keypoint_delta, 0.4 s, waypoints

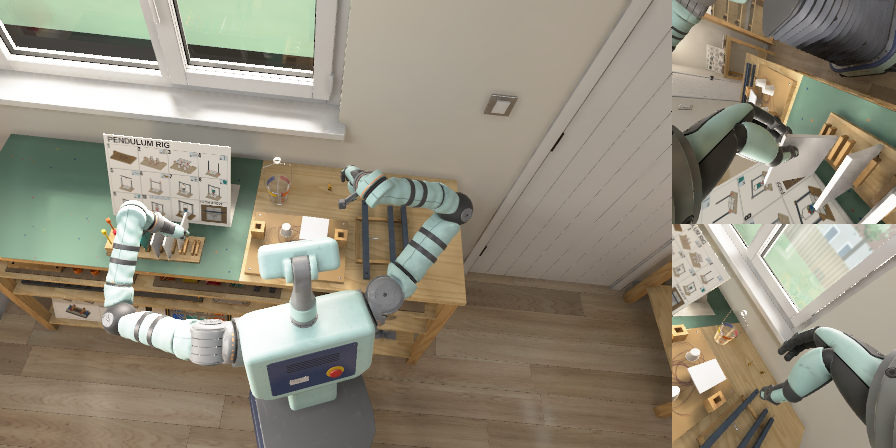R 112 1054 789, -4 99 16, -27 -16 95, 50, tips 13 8 105, 20 70 105, 5 71 106. L -407 1344 793, -2 90 44, -98 -10 16, 2, tips 13 -31 104, 20 -45 105, 6 -45 105. Base. Camera 1486, 6 84 54, 100 -7 0

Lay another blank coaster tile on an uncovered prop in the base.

R500500500499499505502501497t500499500i500500500m500500500 L567512498496458560483467555t501488496i499504498m499506497 B500500500
